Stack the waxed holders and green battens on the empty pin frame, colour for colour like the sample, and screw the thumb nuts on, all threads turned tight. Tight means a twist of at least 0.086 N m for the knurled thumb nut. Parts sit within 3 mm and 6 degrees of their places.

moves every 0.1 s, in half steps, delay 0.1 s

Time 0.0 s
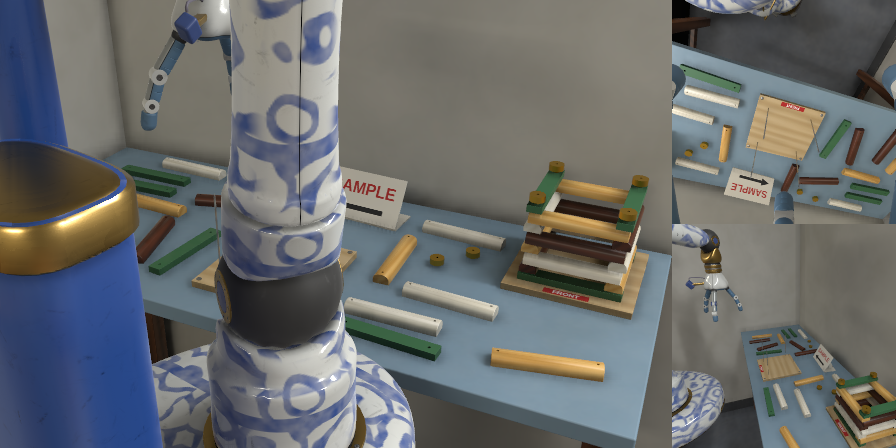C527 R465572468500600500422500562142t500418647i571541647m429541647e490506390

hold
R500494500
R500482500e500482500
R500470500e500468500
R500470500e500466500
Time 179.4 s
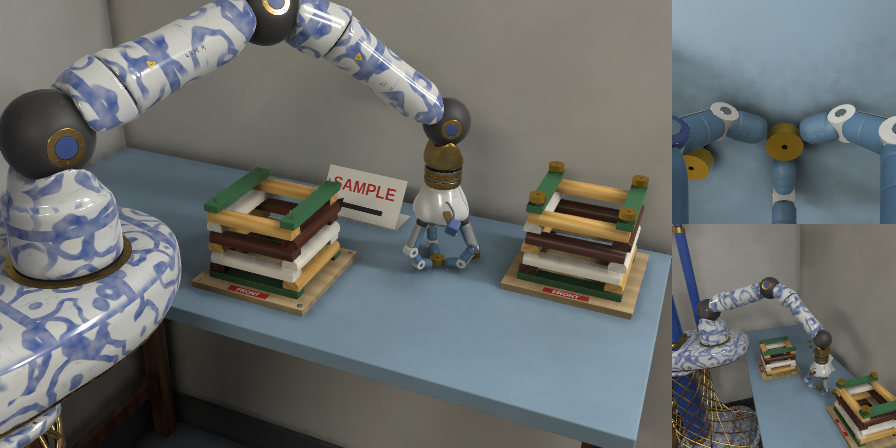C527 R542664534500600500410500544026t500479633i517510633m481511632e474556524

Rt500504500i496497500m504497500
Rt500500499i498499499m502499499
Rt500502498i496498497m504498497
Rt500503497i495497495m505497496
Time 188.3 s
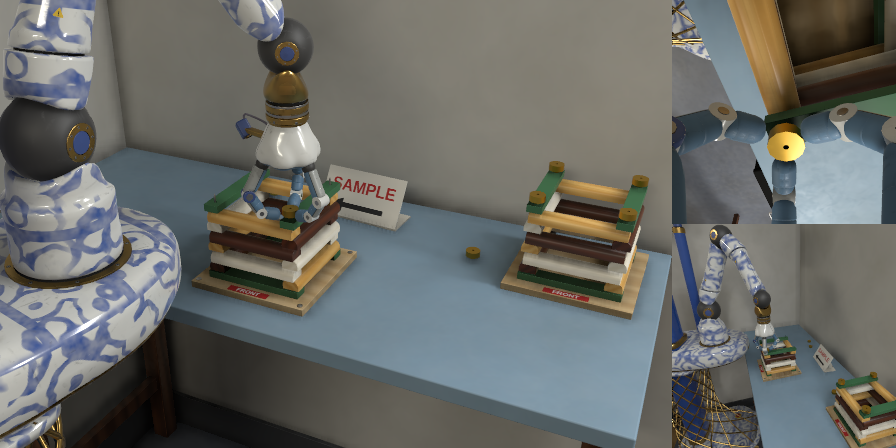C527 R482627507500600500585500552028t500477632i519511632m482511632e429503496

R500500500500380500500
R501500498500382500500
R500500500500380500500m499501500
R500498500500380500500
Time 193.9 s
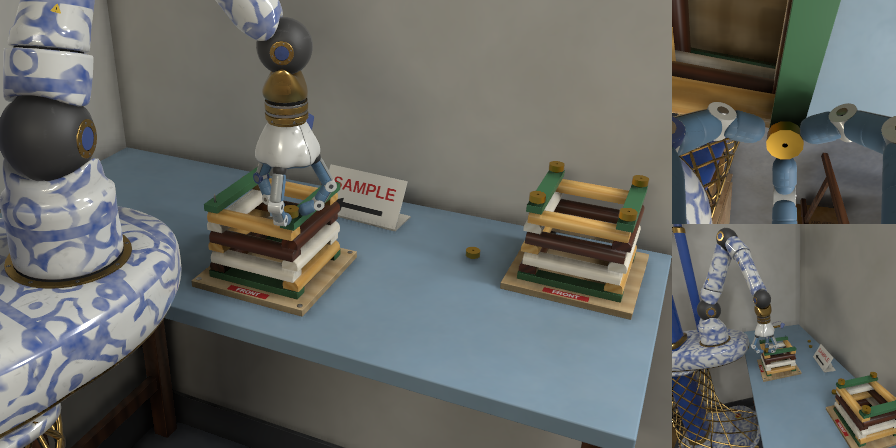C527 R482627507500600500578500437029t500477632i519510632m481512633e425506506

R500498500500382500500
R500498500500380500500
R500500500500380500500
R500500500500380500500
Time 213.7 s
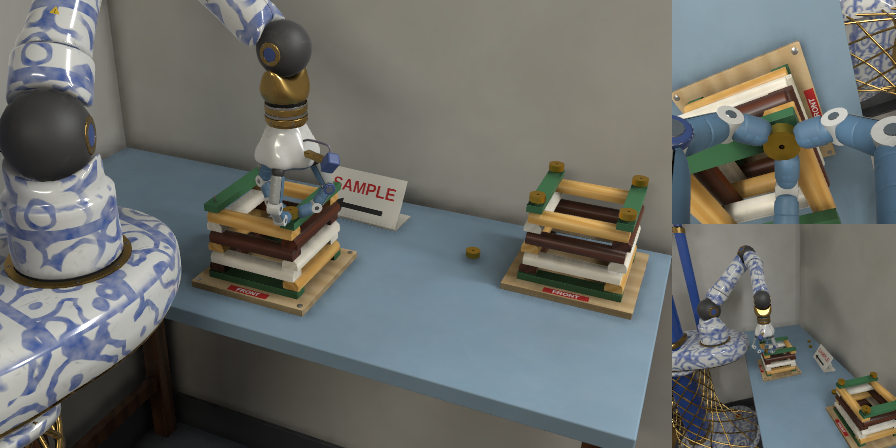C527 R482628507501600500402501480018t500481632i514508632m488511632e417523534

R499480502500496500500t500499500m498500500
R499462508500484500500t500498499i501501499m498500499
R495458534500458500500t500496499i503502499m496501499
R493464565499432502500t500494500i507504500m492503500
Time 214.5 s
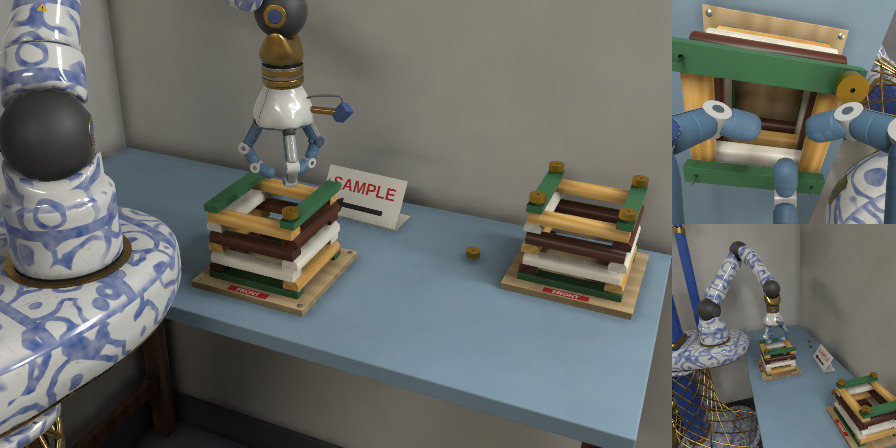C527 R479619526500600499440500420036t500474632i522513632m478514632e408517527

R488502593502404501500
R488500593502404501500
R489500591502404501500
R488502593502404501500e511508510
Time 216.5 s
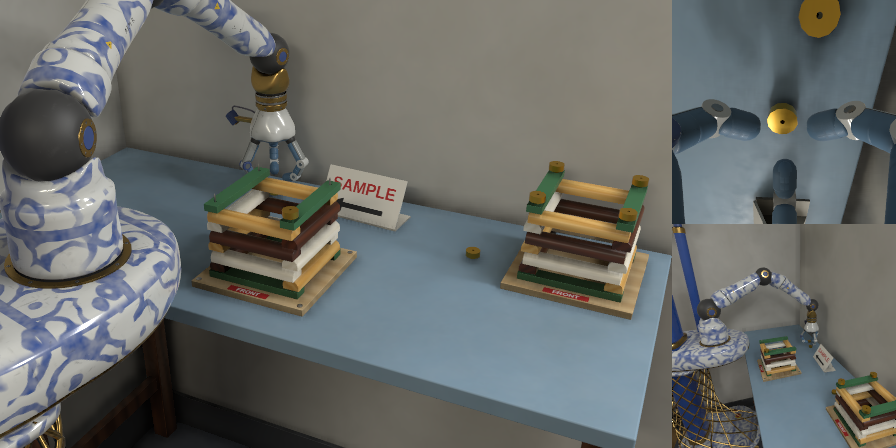C527 R470656605500600500583500555036t500474632i523513632m478514632e426549551

hold
R502518501
R502536501
R500538500
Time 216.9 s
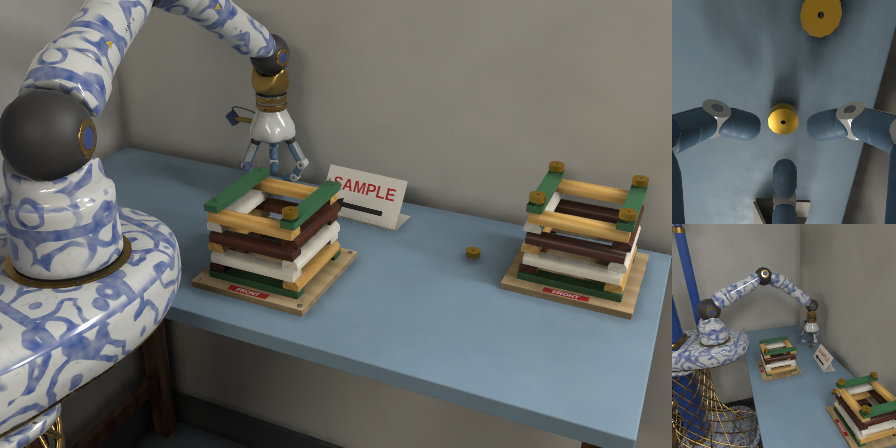C527 R470657605500600500583500555036t500474632i523513632m478514632e426550551

R500528500
R500514500
R501506498
hold
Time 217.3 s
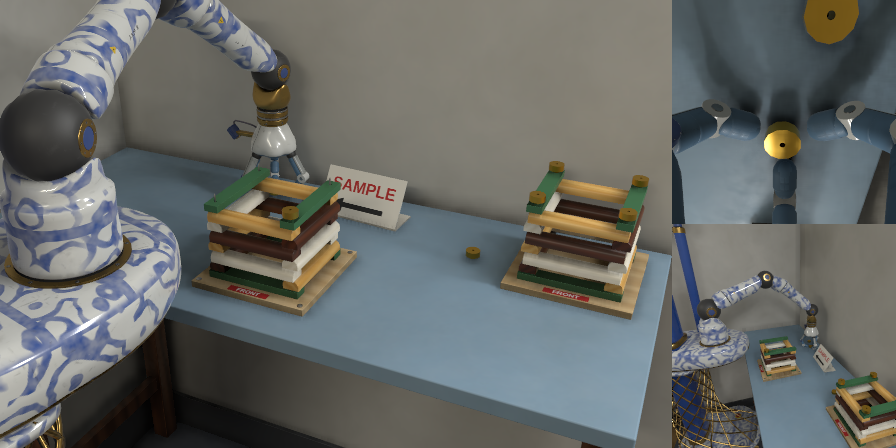C527 R470663605500600500583500555036t500474632i523513632m478514632e427554553

hold
Rt500503500i498499500m502498500
Rt500505500i496498500m504497500
Rt500505500
Rt500504500i496498500m504498500
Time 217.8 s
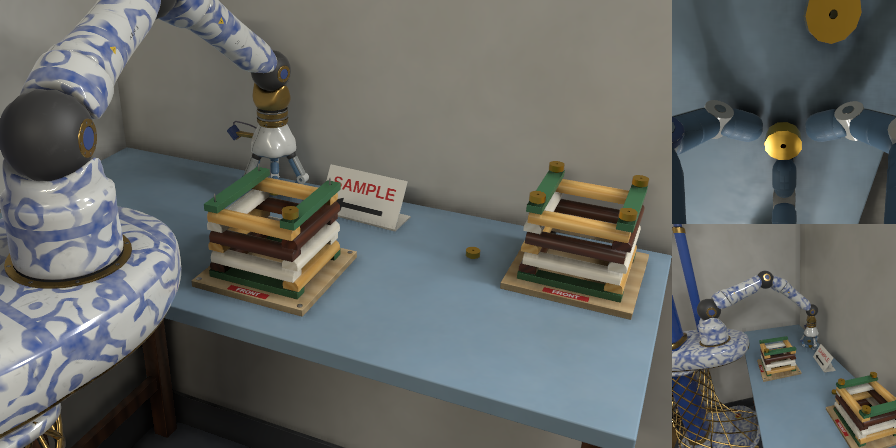C527 R470664605500600501583500555032t500476632i521512632m479512632e427554553

Rt500503500i496498500m504498500
Rt500503500i496498500m504498500
Rt500503500i496498500m504497500
Rt500499500i501500500m504497500
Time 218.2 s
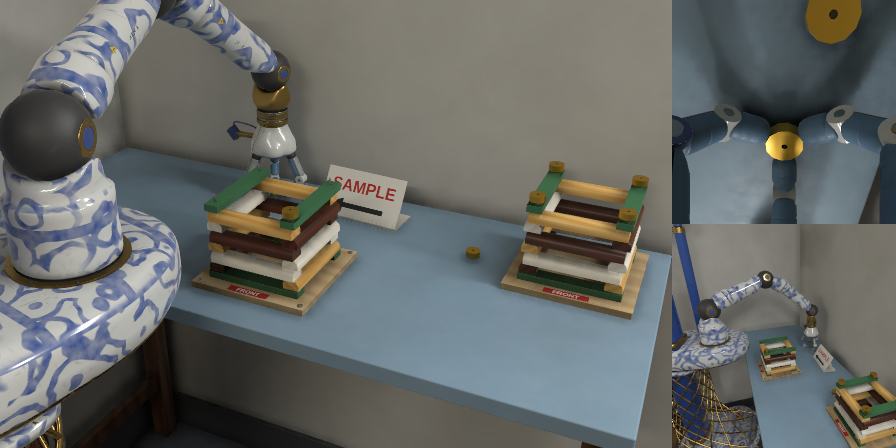C527 R470664605500600501583500555022t500481633i517510632m484510632e427554553

Rt500500499i498499499m502499499
Rt500503498i495497497m504498497
R500498500t500503498i495498497m502499497
R500484500i496498498
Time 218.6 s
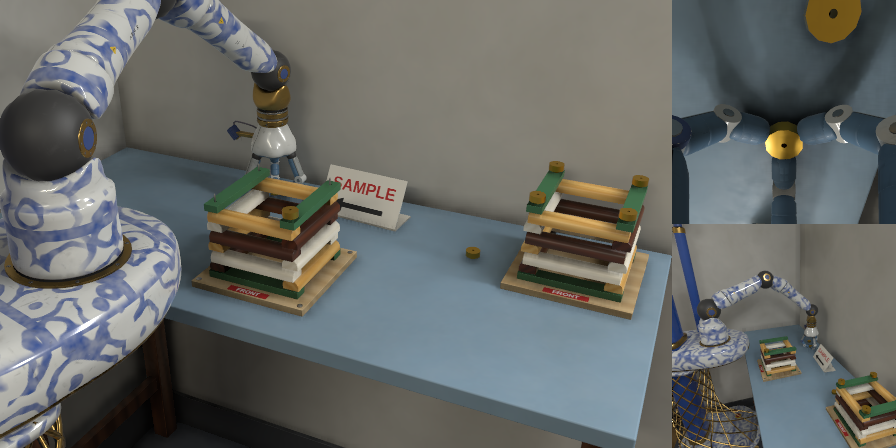C527 R470664605500600501583500555020t500481632i516509632m485509632e427554553

R500466500i497498498
R501438496500494500500
R504418487500482500500
R512422464500452500500
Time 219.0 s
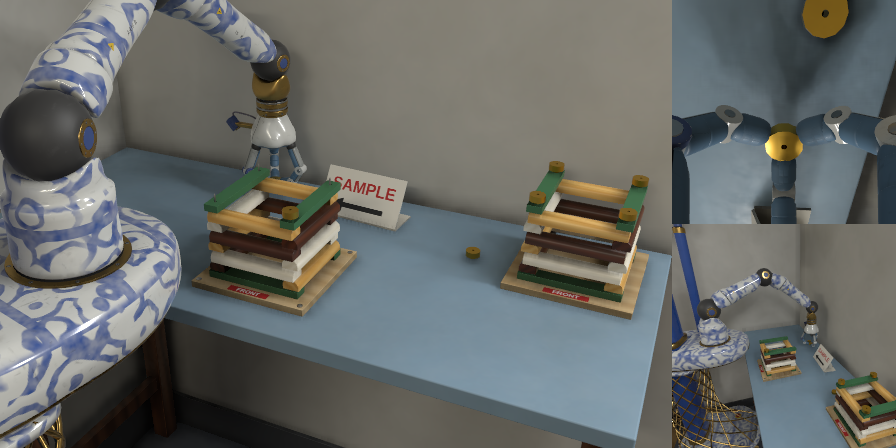C527 R470656604500600501582499557020t500481632i516509632m485509632e427549551

R520436439497422501500m504498498
R525444430497408501500i496497497
R526448429498404499500t500503499i495497497
R527450427500404500500
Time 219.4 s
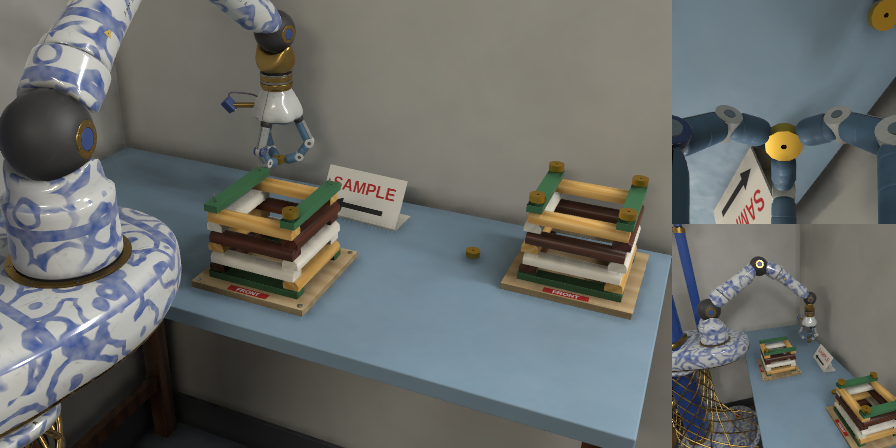C527 R474642594500600501546499589020t500481632i516509632m485509632e430534541

R526450429499404502500e522446440
R526448429497404501500
R524450428498404499500
R525450426498404499500
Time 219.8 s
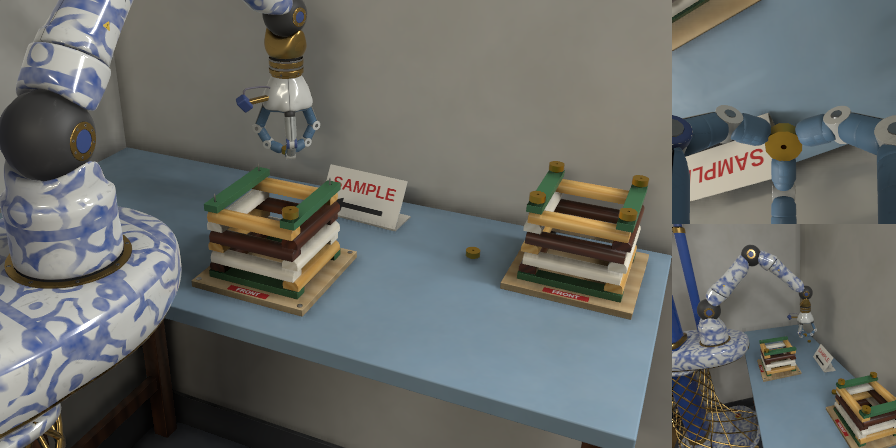C527 R479631578500600501477499597020t500481632i516509632m485509632e435521527

R527452427497404501500
R526460429497404501500
R526472429500404500500
R526484429500404500500
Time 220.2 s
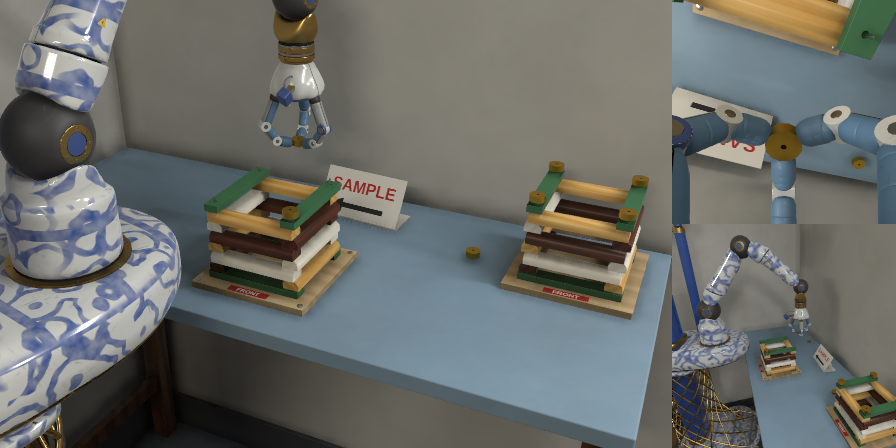C527 R485621561500600500414500551020t500481632i516509632m485508632e439511510

R525492430498404499500
R522496434497410501500
R520498439499418502500
R515502454500440500500
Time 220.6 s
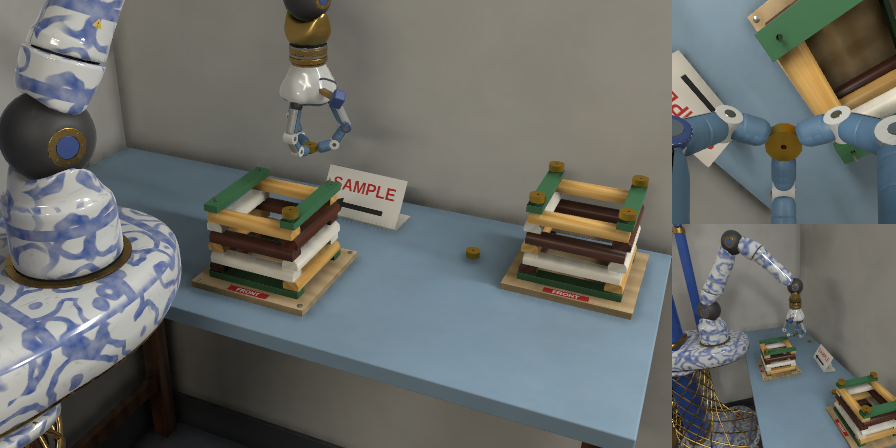C527 R490619546500600500401500485020t500481632i516509632m485508632e441509500

R509506473498464499500
R506504487498482499500
R504502493500492500500
R501500496500496500500
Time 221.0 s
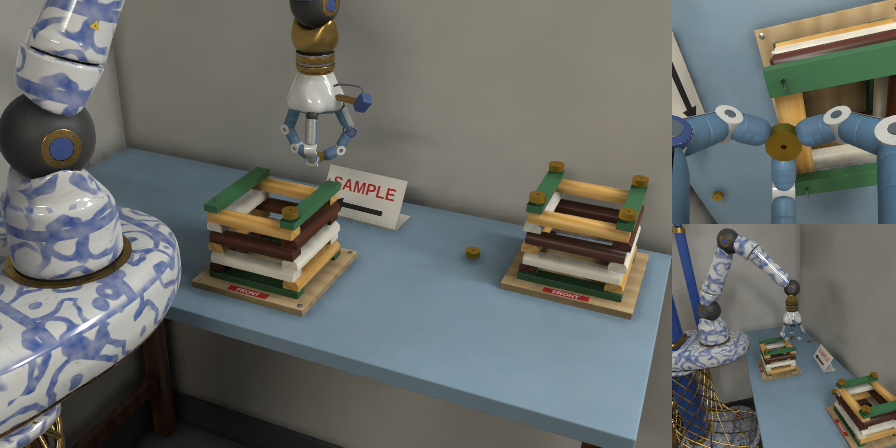C527 R492620541500600500408500461020t500481632i516509632m485508632e442508498

hold
hold
R500500500
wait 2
R514506490
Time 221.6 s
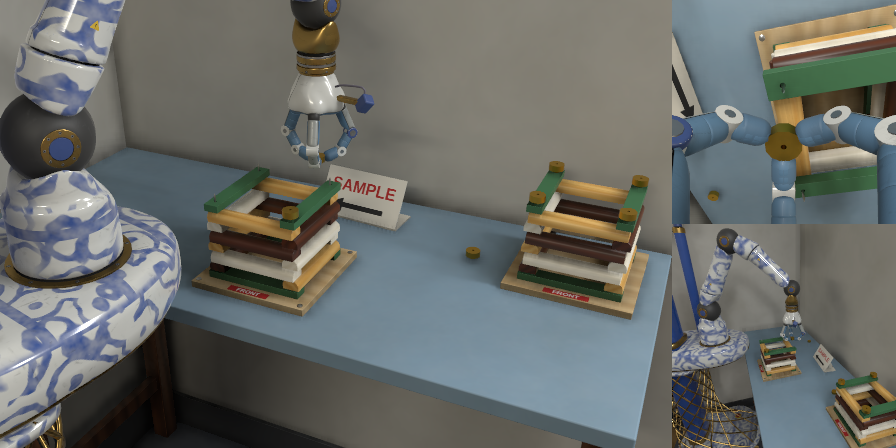C527 R492620540500600499409500460020t500481632i516509632m485508632e442508498

R528512480
R527516482
R516520489
R508518496
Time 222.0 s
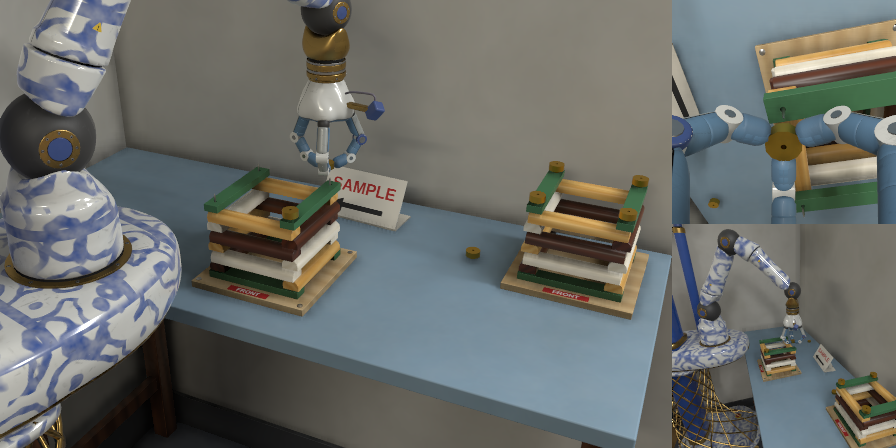C527 R496623537500600500408499460020t500481632i516509632m485508632e446510498

R503514499e503504509
R500508500e497502508
hold
hold
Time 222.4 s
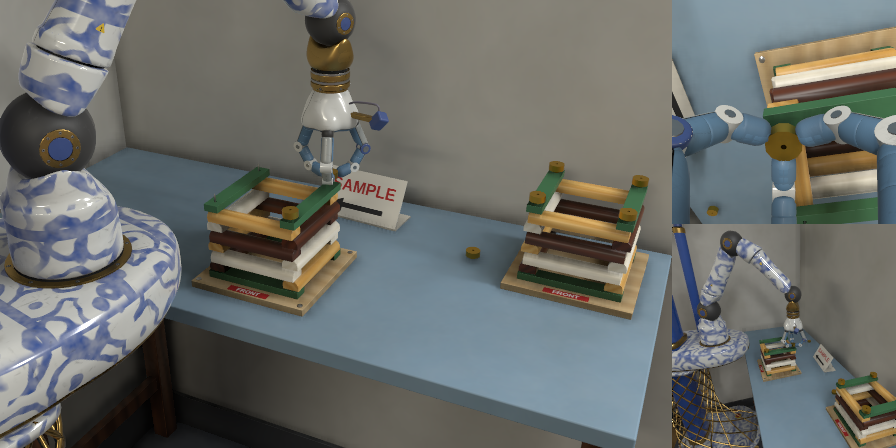C527 R497626537500600499409500460020t500481632i516509632m485508632e447511500

hold
R500504500t500504498i495496497m505498498
R500508500t500505496i493495495m507497496
R500510500m507496496e510502495
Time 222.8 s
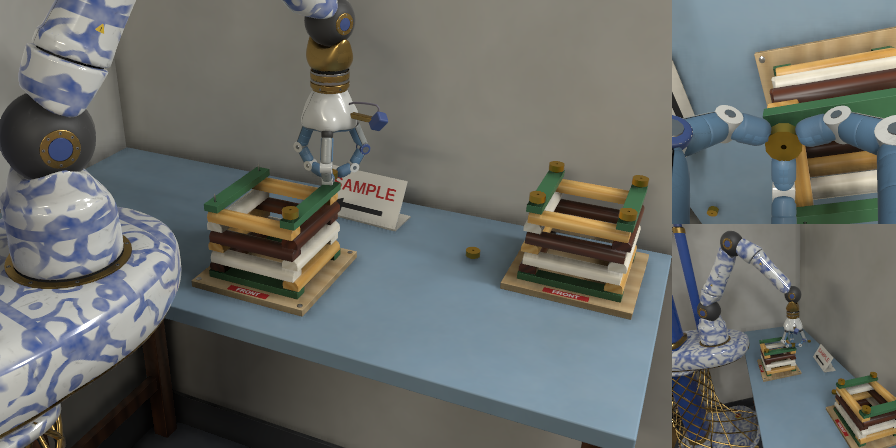C527 R497626537500600499408500460020t500481632i516509632m485509632e447511500

R500506500500504500500t500505497i492495495e511502493
R500502500500528500500
R500500500500558500500
R500502500500588500500
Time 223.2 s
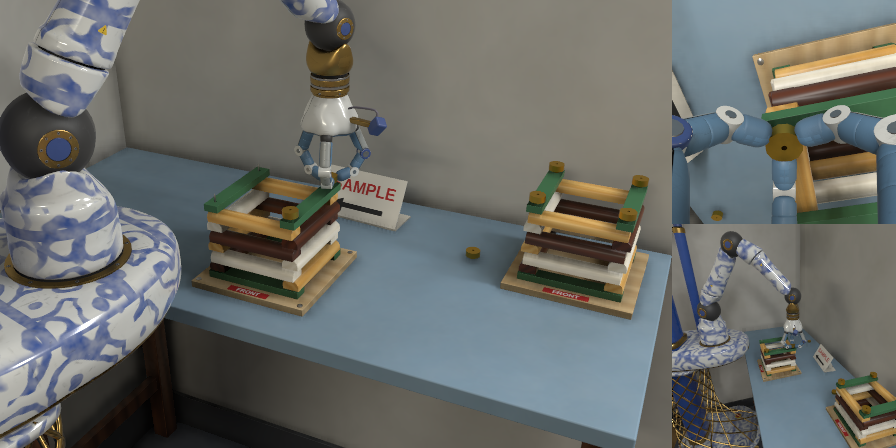C527 R497627537500600499404500473019t500482631i516508631m486509632e448511500

R500502500500610500500
R500500500500618500500
R500500500500620500500
R500500500500620500500
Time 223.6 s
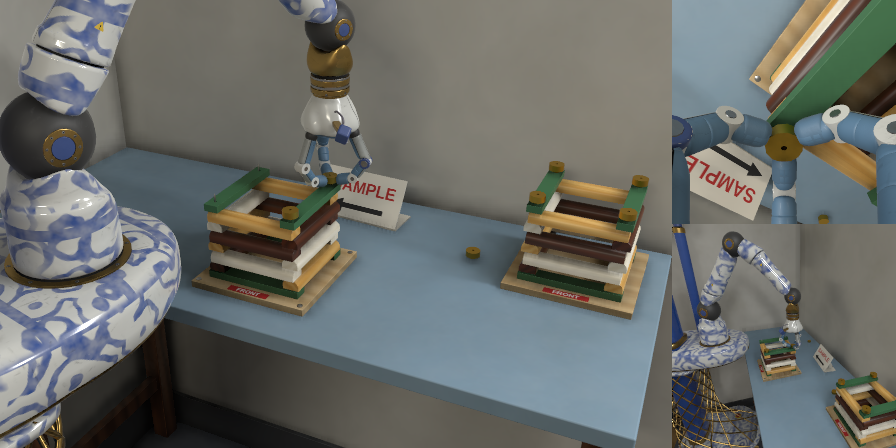C527 R497627537500600500414500550019t500482631i516508631m486509631e445511503

R500500500498622499500
R500502500498620499500e482504530
R500502500500620500500
R500500500500620500500
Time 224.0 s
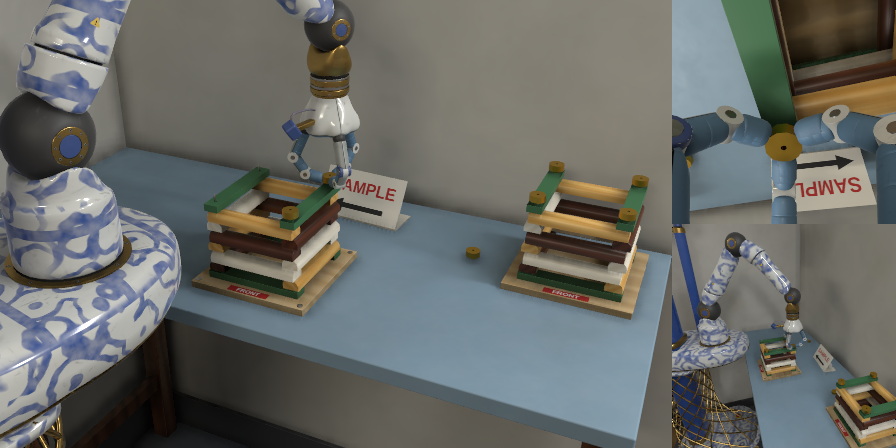C527 R497627537500600500486500599019t500482631i516508631m486509631e441512509

R500500500500620500500
R500500500500620500500
R500500500500620500500i492497496
R499502502500620500500e478512533
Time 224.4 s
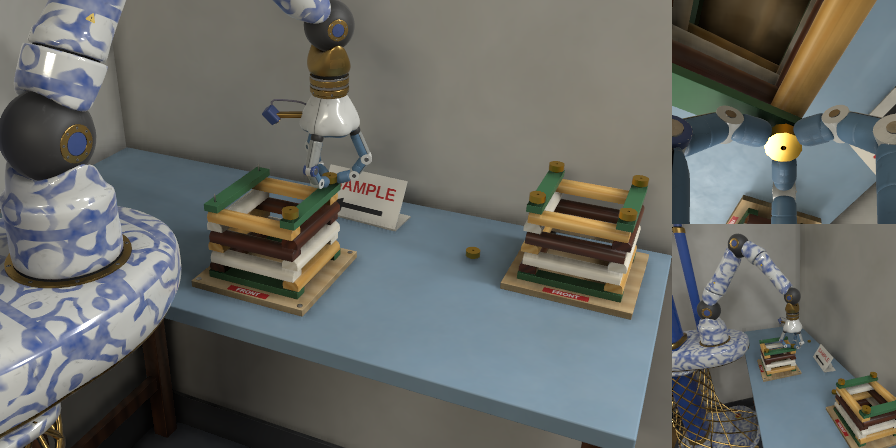C527 R497627537500600500568500573019t500482631i515507631m485509632e438513513

R499500502500620500500
R499500502500620500500
R500502500500620500500
R498502499500620500500
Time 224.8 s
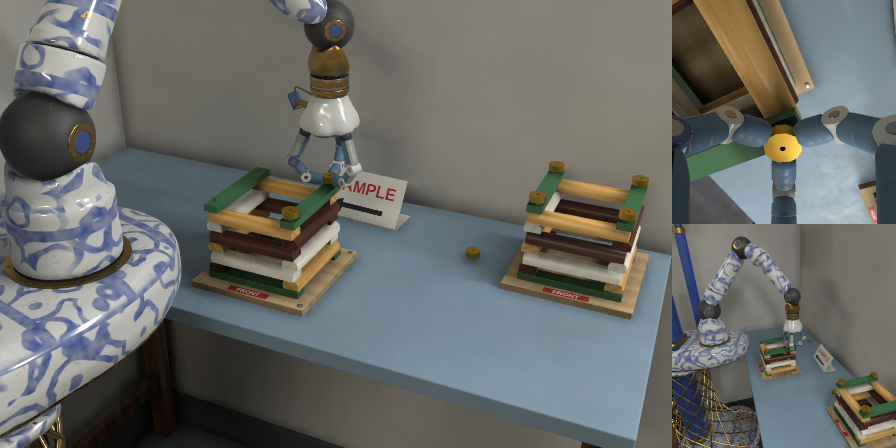C527 R497627537500600500600500504019t500482631i515508631m485509632e434515519

R498500499500620500500
R500500500499620502500i492497496m507495495e478522541
R499502502499620502500
R499502502498620499500
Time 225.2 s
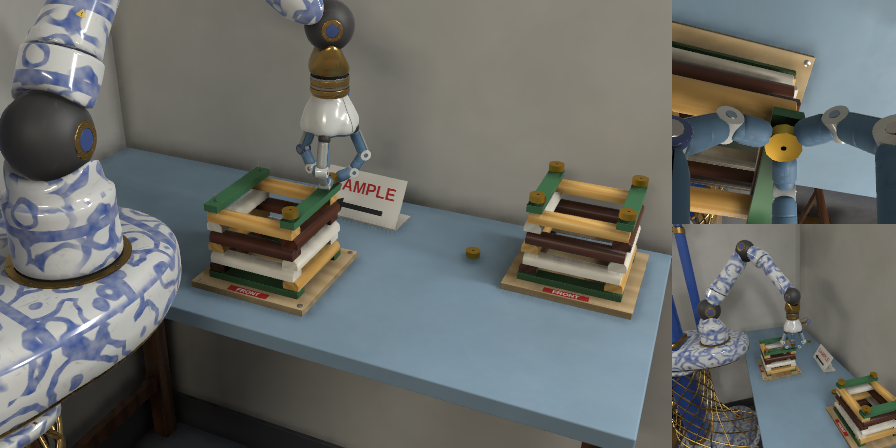C527 R497627537500600500556500417019t500482631i515508631m485509632e429520528

R498500499498620499500
R497500501498620499500
R499502502500616500500t500503499i494498497m506496497
R499502502500598500500t500501500i498499499m502498499
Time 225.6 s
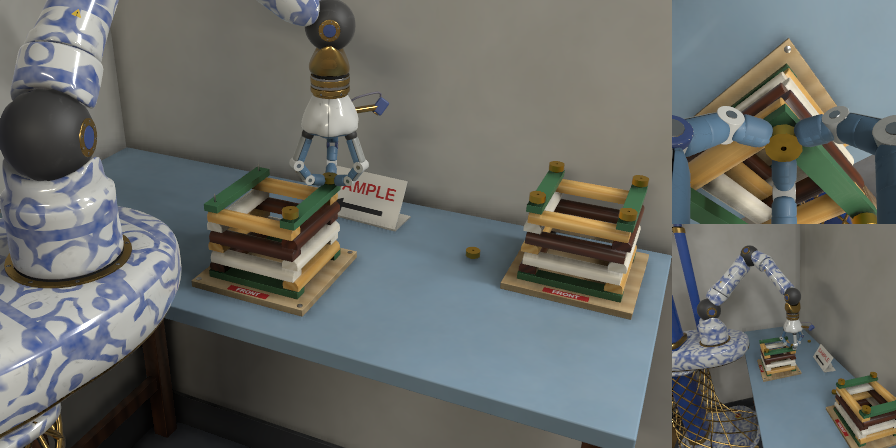C527 R497627537500600500471500404019t500482631i515508632m485509632e425525535

R499502502500570500500t500499500i500500499m499500500e487526525
R499502502500514500500t500499500i501500500
R497502501500456500500t500498500i501501500m498500500
R498500499500412500500t500497500i501501500m498501500
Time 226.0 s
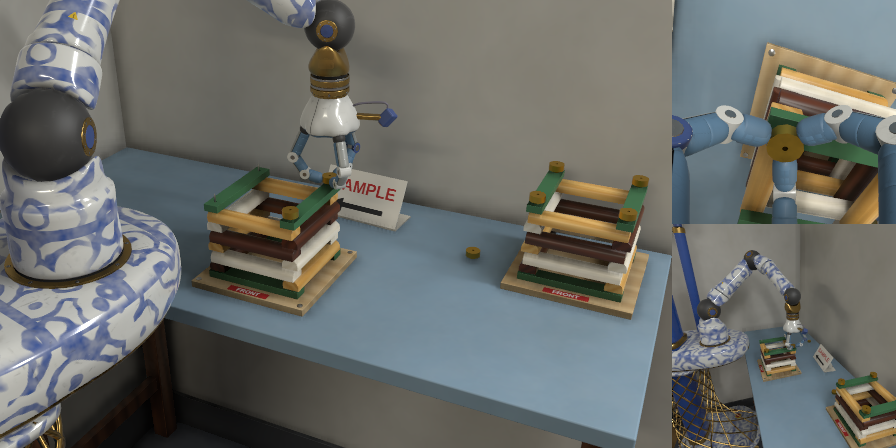C527 R497627537500600500439500421022t500481632i517509632m484510632e423528538

R501498498500390500500
R501496498500380500500
R500496500500380500500
R500496500500380500500i501500500m499500500
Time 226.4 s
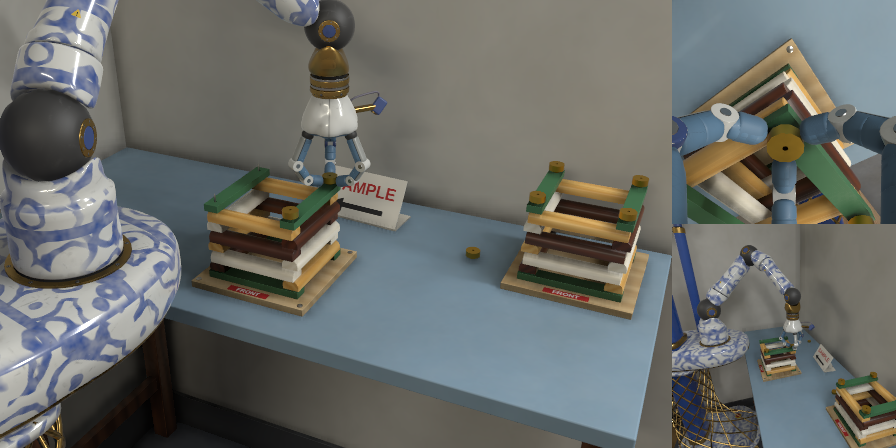C527 R497627537500600500509500400026t500479632i518510632m482511632e427522531

R500498500500380500500e517480468
R500498500500380500500i501501500m499501500
R500498500500380500500
R501498498502380501500t500499501
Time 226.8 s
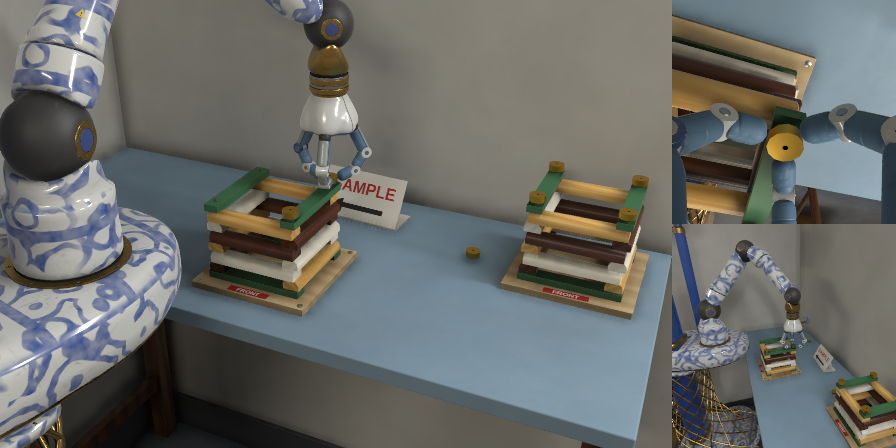C527 R497627537500600500589499454027t500478632i519511632m481511632e432516521

R500500500502380501500
R500500500500380500500
R500500500500380500500
R500500500500380500500e518492478
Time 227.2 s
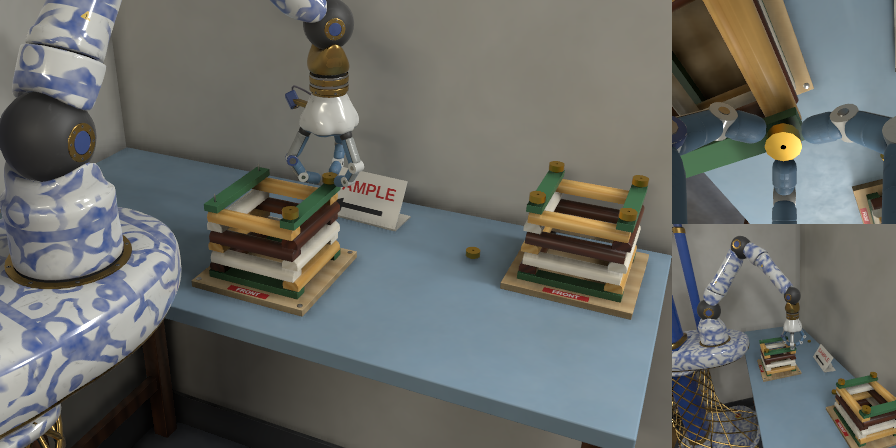C527 R497627537501600500592500540028t500477632i519511632m481511632e437513514

R500498500500380500500
R500498500499382502500
R500500500499380502500
R500500500502380501500
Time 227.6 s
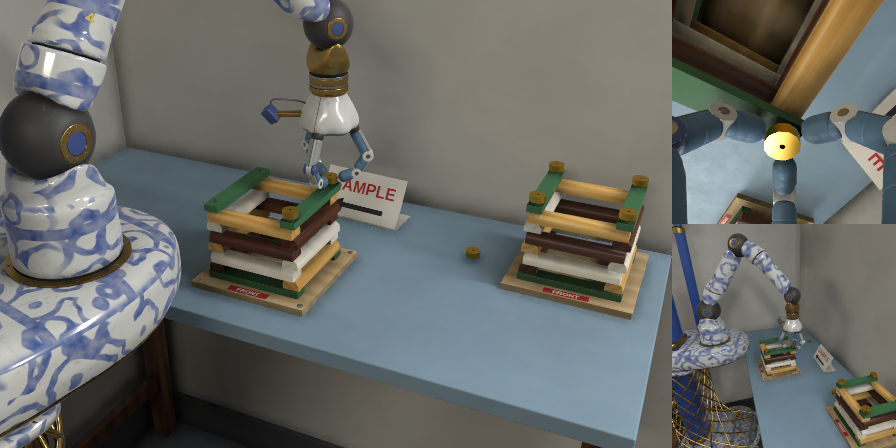C527 R497627537500600500526500597028t500477632i519511632m481512632e440512509

R500498500502380501500
R501498498500380500500
R500500500500380500500e512500483
R500500500500380500500
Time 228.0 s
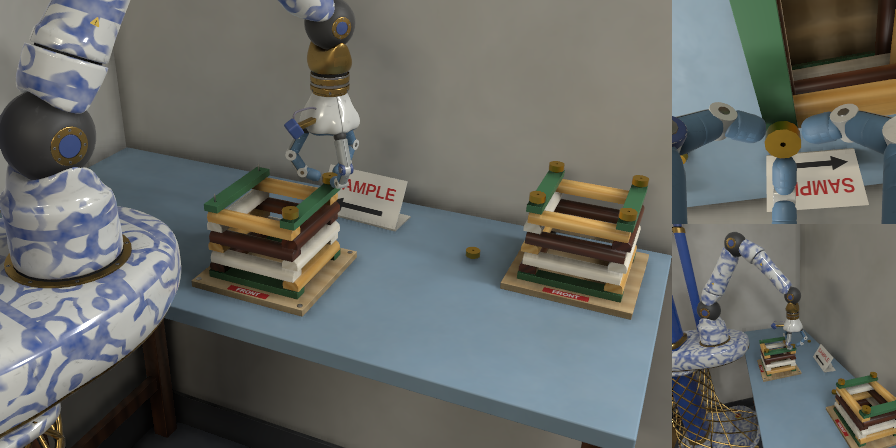C527 R497627537500600500450500587028t500477632i519511632m481512632e443511505

R500500500500382500500
R500502500502380501500
R500502500502384501500t500503500i498499500m502499500
R501502498500400500500t500505500i496498500m504497500
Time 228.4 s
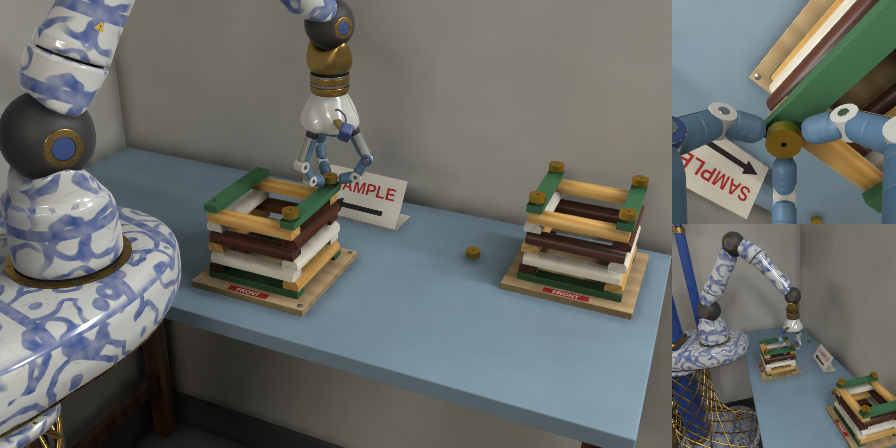C527 R497627537500600500400500505028t500478632i519511632m481511632e447511500

R501502498500424500500t500505500
R500500500500458500500t500504500i496498500m504497500
Rt500499500i500499500m501500500
R500500500500498500500t500501498i497497497m504499497
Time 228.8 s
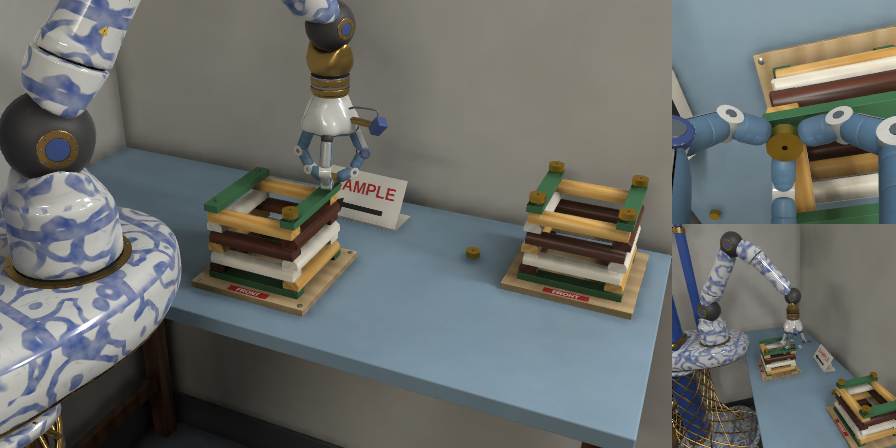C527 R497627537500600500408500460021t500482633i516510633m483509633e449511498

Rt500504496i493495495m507497495
R500500500500506500500t500506496i492495494m509496494
R500500500500530500500i492495495m508496495
R500498500500558500500
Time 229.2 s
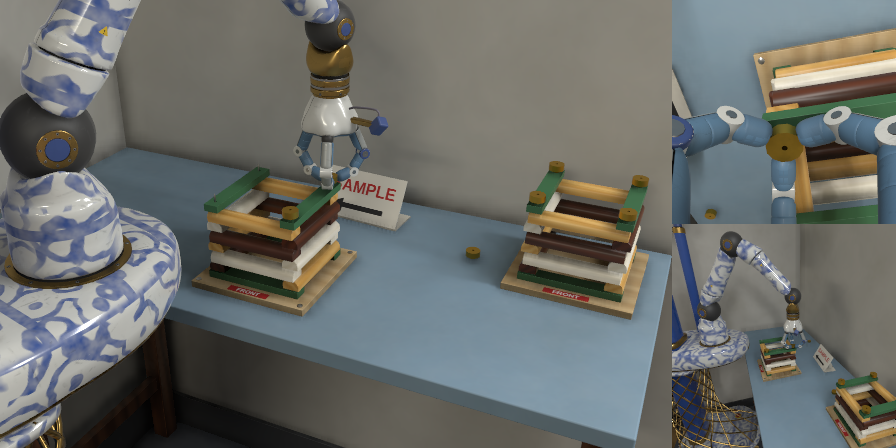C527 R497627537500600500407500463019t500482631i515509631m485508631e449512499

R500498500500588500500e483498520
R500498500500610500500
R500498500500620500500
R500498500500620500500
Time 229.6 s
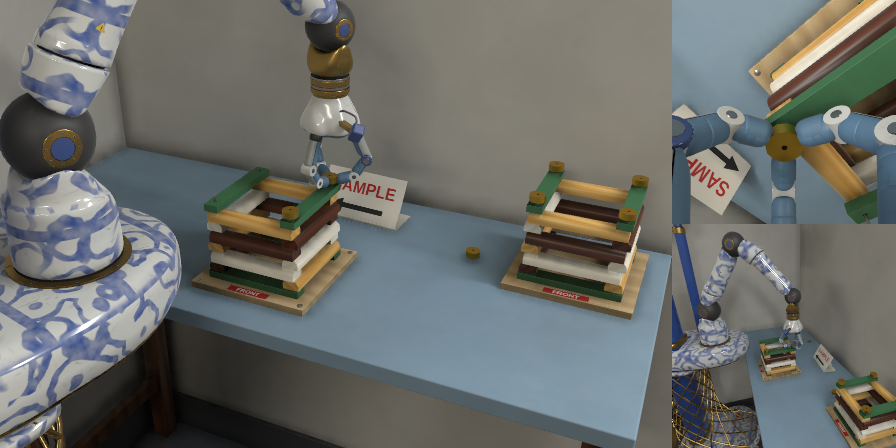C527 R497627537500600500405499530019t500482631i516508631m485508631e445511503

R500498500498620499500
R498498499498620499500
R498498499500620500500
R498498499500620500500
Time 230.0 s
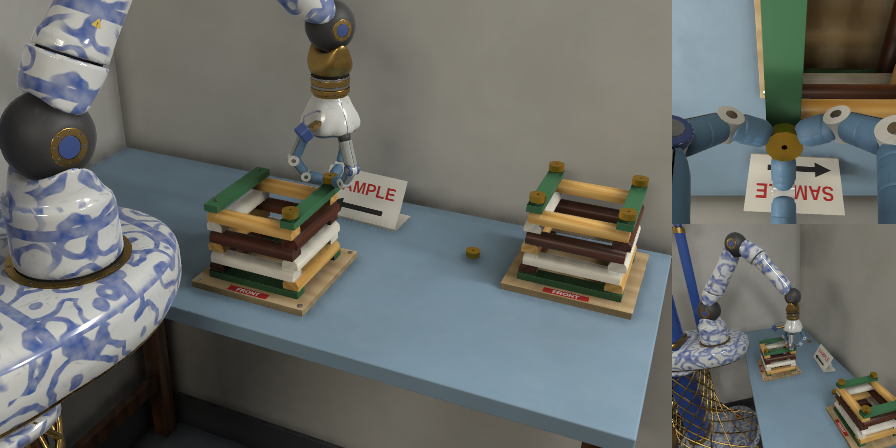C527 R497627537500600500464500593019t500482632i515508631m485508631e442512507

R500498500500620500500e480504529
R499498502500620500500
R497498501500620500500
R498498499500620500500
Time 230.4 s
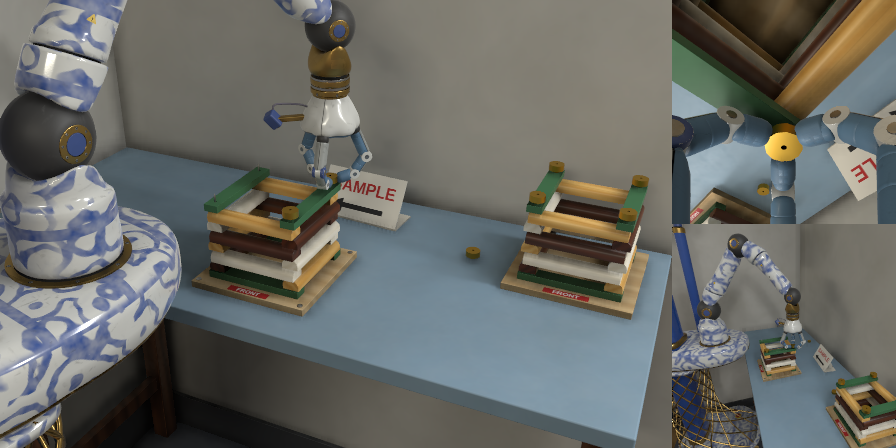C527 R497627537500600501550499586019t500482632i515508631m485508631e438513513

R499498502498620499500
R499498502498620499500
R499498502500620500500
R499500502500620500500e478514535
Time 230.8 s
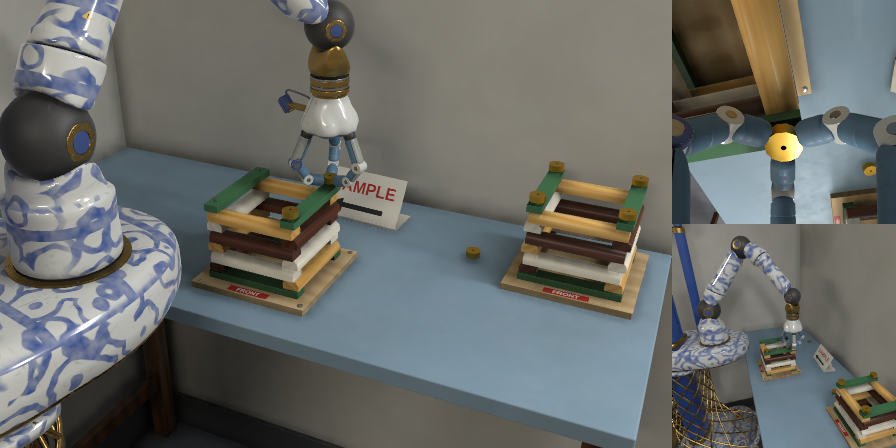C527 R497627537500600500599500515019t500482632i515508631m485508631e435515518

R499500502500620500500
R499498502500618500500
R499498502500620500500
R499500502498620499500
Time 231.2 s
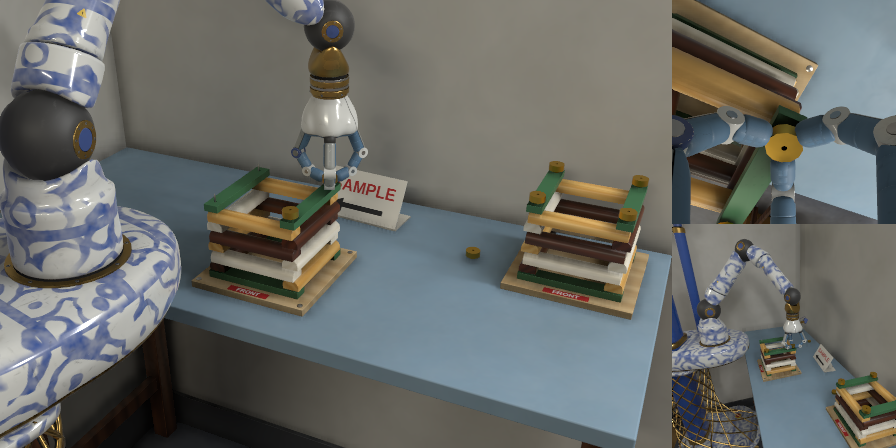C527 R497627537500600500574500433019t500482631i515509632m485508631e430518526

R499500502498620499500e475530542
R500500500500620500500
R500498500500620500500
R500498500499616502500t500503499i494497496m506497497
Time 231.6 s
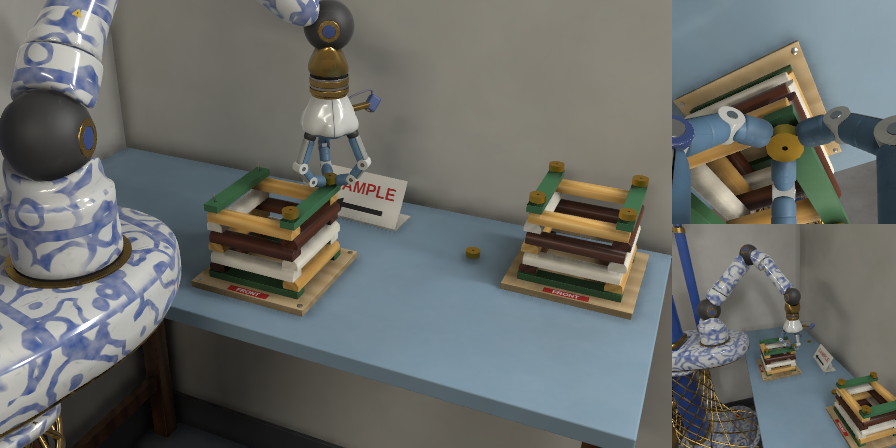C527 R497627537500600500494500400019t500483631i515509632m485508631e426524534

R499500502497600501500t500501500i498499499m502499499
R500500500498572499500t500499500i500501500m499500500
R500500500500514500500i501500500m499500500e495508509
R500500500500456500500t500498500i501501500m498501500
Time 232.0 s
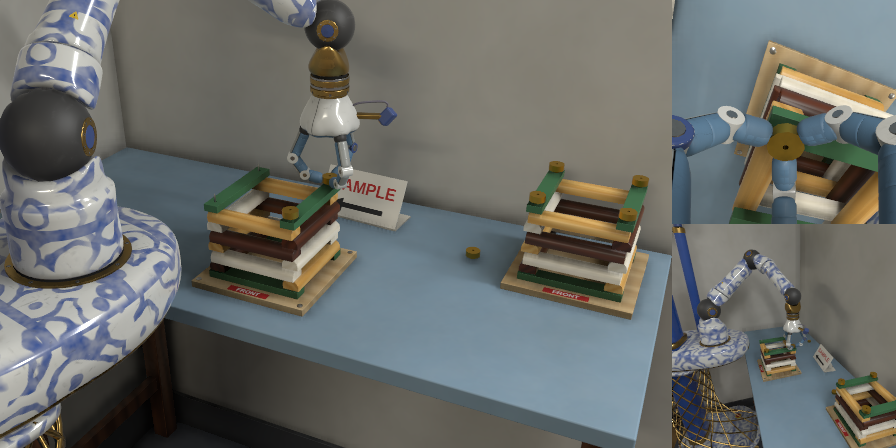C527 R497627537500600500437500422020t500482632i516510632m484509632e424528538

R500498500500414500500t500497499i501501499m498501499
R500496500500390500500i501501499m498502499
R501496498500380500500i501500499m499501500
R500496500500380500500
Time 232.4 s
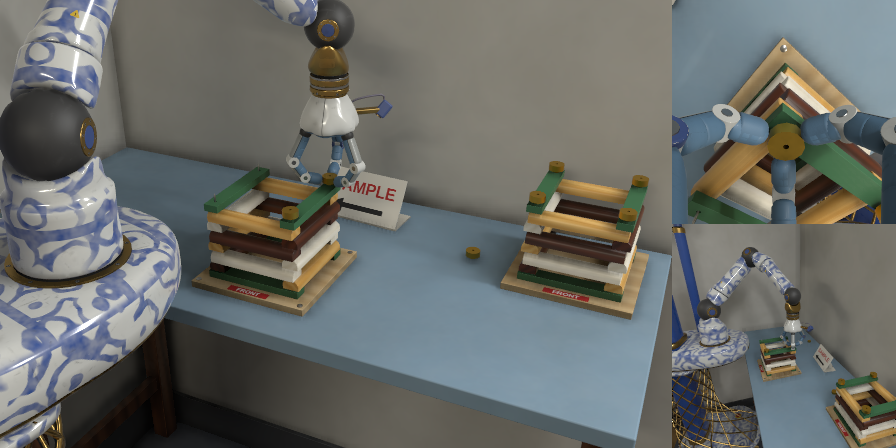C527 R497627537500600500486500401026t500479631i518511632m482510631e426524534

R500498500502380501500t500499501i501500501m499500501
R500498500502380501500e520478466
R501498498500380500500t500499501m499501501
R500500500500380500500
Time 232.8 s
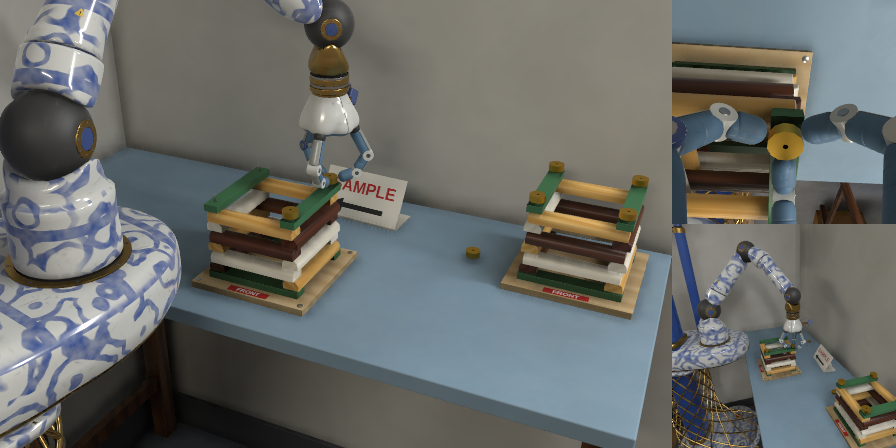C527 R497627537500600500569500428028t500478632i519511632m481511632e430518525

R500500500500380500500
R500498500500382500500
R500498500502380501500
R501500498502380501500
